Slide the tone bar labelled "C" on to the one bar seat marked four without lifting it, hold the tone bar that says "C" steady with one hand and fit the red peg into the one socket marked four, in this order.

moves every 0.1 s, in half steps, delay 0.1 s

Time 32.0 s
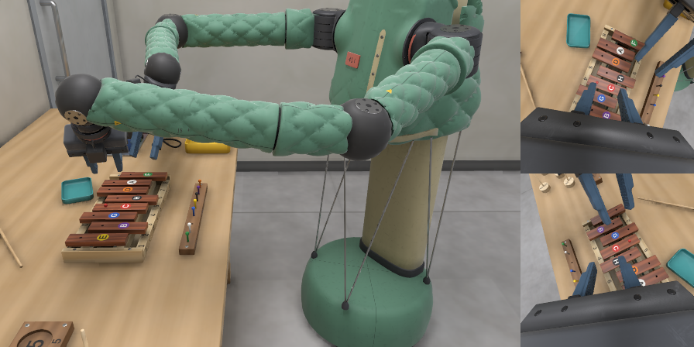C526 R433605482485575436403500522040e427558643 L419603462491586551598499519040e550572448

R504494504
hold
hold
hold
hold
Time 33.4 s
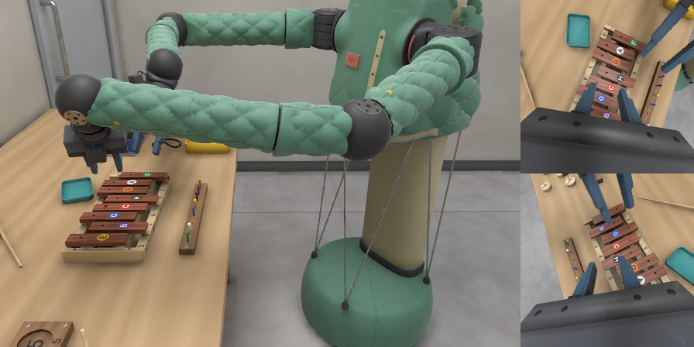C526 R434603483485576436402500522040e427558644 L419604463491586551598499519040e550572448

hold
hold
hold
hold
hold
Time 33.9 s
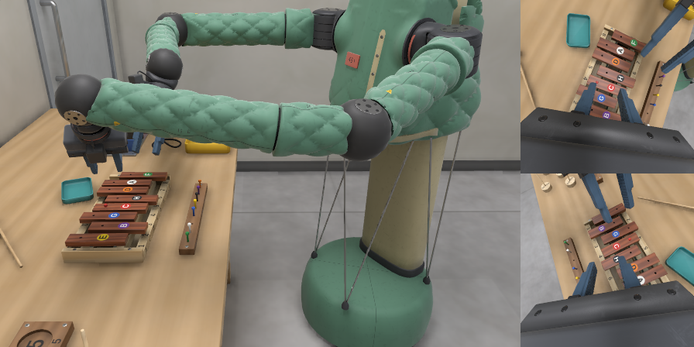C526 R434603483485576436402500522040e427558644 L419604462491586551598499519040e550572448

done
